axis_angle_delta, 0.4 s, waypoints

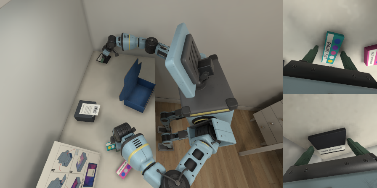R 752 -471 22, 40 -10 -91, 25 97 0, 110. L 555 270 21, 19 7 -98, -32 95 0, 73. Base. Camera 490 446 863, -8 -55 -83, -99 -2 11

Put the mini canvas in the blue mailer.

right position: 0.0 0.0 -0.5; rotation: -0.76 -0.61 0.22 0.1
left position: 0.0 0.0 -0.5; rotation: -0.96 -0.27 -0.04 0.1
base: 0.0 0.0 0.0
